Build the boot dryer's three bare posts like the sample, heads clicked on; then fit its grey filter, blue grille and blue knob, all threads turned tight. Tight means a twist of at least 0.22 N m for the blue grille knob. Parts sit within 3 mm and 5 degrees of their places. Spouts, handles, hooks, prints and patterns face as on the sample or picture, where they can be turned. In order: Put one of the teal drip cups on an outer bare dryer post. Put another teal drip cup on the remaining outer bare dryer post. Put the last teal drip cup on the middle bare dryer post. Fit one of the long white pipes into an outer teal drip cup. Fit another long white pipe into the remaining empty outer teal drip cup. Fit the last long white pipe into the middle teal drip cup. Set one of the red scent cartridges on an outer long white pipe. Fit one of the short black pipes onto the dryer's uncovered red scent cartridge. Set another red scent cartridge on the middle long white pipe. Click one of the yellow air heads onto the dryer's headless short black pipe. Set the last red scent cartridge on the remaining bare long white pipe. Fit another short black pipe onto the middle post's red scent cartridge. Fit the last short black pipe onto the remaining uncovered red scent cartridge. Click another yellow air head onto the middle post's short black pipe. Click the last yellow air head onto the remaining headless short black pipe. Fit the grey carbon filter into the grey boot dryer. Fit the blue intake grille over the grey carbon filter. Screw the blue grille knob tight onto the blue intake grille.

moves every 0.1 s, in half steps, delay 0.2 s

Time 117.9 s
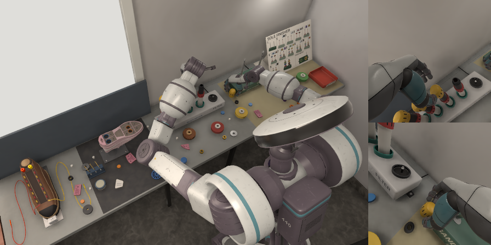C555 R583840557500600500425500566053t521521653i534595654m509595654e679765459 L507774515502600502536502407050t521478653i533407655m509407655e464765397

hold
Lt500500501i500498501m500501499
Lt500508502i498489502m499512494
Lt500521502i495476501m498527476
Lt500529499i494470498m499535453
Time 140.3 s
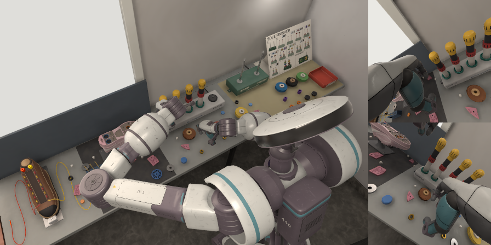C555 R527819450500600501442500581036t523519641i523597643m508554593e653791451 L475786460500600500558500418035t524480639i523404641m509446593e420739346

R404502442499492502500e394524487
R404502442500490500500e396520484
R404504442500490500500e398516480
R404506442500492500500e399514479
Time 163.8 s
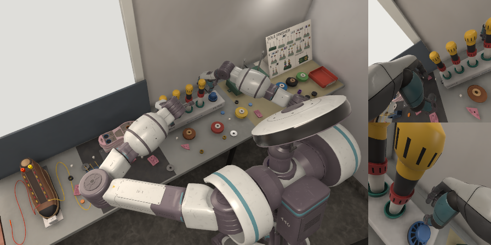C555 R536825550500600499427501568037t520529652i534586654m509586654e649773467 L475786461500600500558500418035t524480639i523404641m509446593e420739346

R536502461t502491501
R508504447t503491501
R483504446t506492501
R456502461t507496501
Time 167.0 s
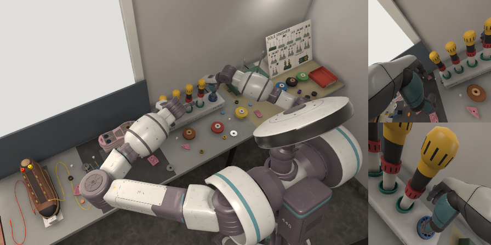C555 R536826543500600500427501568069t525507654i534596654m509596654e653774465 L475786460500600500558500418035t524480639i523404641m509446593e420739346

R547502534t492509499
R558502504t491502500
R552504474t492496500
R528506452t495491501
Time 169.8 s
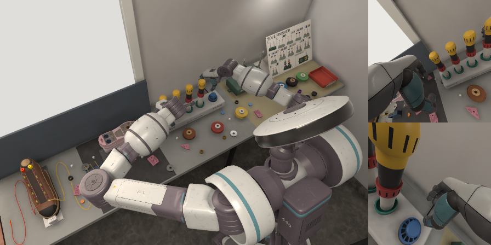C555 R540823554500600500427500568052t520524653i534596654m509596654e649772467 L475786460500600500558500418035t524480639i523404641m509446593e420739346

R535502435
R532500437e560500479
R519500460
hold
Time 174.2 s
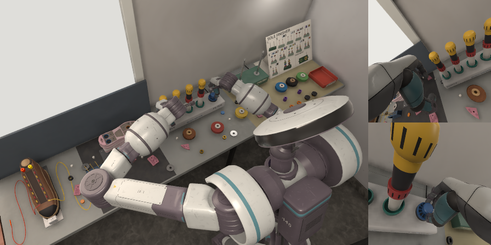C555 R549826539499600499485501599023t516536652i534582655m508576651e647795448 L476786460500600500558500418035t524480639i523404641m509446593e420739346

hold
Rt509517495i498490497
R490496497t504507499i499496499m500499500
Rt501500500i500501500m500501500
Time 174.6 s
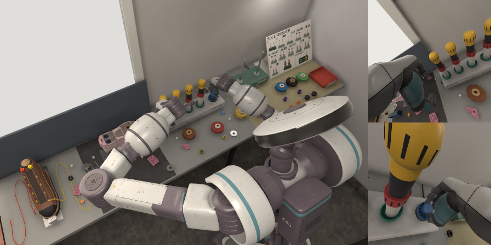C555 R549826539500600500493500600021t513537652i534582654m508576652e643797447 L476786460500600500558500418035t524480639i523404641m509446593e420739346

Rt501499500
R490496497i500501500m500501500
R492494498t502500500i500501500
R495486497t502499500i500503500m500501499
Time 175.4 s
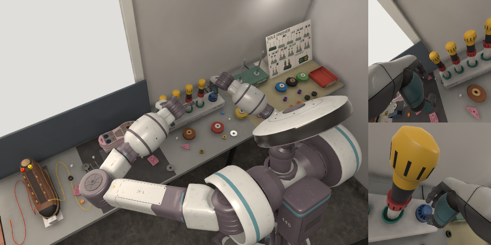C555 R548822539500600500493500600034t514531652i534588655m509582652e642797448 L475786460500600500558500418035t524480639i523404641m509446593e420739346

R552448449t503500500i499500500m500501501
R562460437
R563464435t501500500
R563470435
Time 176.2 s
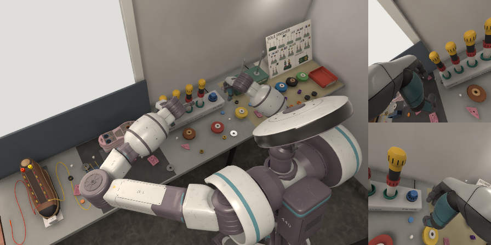C555 R568804518500600501493499600044t521526653i533590655m509590654e663795442 L475786460500600500558500418035t524480639i523404641m509446593e420739346

hold
hold
R499500502498500499500
hold
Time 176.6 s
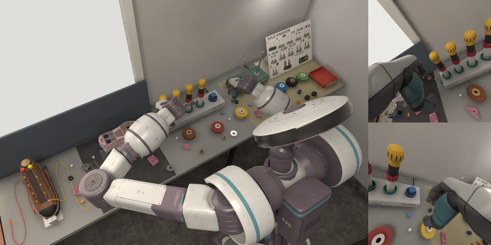C555 R571803515500600500493500600044t521526653i533590655m509590654e668794440 L475786460500600500558500418035t524480639i523404641m509446593e420739346

hold
hold
hold
hold
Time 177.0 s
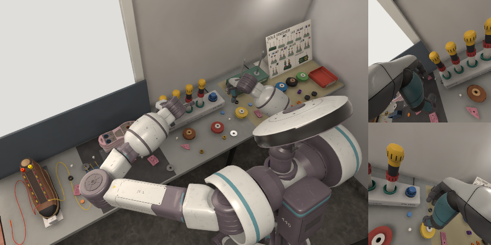C555 R571803515500600499493501600044t521526653i533590655m509590654e668794441 L475786460500600500558500418035t524480639i523404641m509446593e420739346

hold
hold
hold
hold
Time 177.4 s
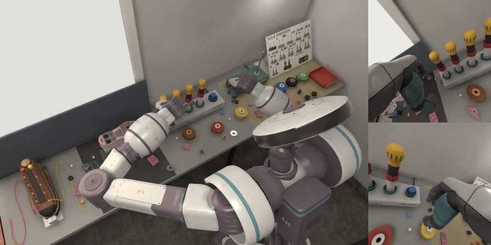C555 R571803515500600499493501600044t521526653i533590655m509590654e668794441 L475786460500600500558500418035t524480639i523404641m509446593e420739346

hold
hold
hold
hold
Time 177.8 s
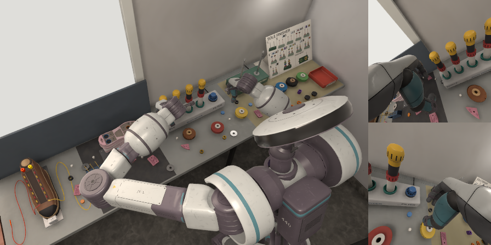C555 R571803515500600499493501600044t521526653i533590655m509590654e668794441 L475786460500600500558500418035t524480639i523404641m509446593e420739346

done
